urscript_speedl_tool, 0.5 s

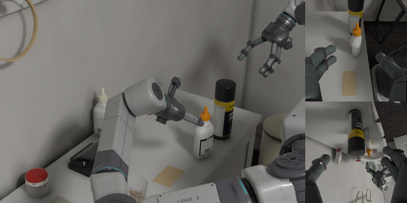R 328 673 1456, -60 74 -31, 46 0 -89, 102, tips 0 -60 145, 12 59 147, -12 59 147. L 103 729 1213, 47 62 63, 80 0 -60, 77, tips 0 48 145, 12 -47 147, -12 -47 146. Camera 919, 1 49 87, 100 -2 0

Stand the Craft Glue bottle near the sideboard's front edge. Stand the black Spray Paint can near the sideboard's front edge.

halt
